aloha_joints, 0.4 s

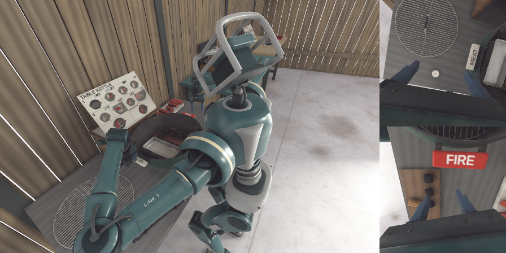R joints 94 73 -100 109 -90 84 -69, 411 -361 209, 0 0 -100, 97 25 0, 61. L joints 97 78 -86 130 -95 87 -128, 390 304 300, 30 0 -95, -1 -100 0, 110. Torso joints 387. Base. Camera -122 529 856, 45 -65 -61, -85 -52 -7
[1.699, 1.366, -1.493, 2.275, -1.662, 1.520, -2.241, 1.00, 1.648, 1.279, -1.743, 1.908, -1.579, 1.470, -1.200, 0.55, 0.387, 0.000, 0.000, 0.000]

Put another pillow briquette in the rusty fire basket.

[1.700, 1.366, -1.493, 2.275, -1.662, 1.521, -2.240, 1.00, 1.526, 1.456, -1.792, 1.861, -1.651, 1.321, -1.484, 0.55, 0.387, 0.000, 0.000, 0.000]
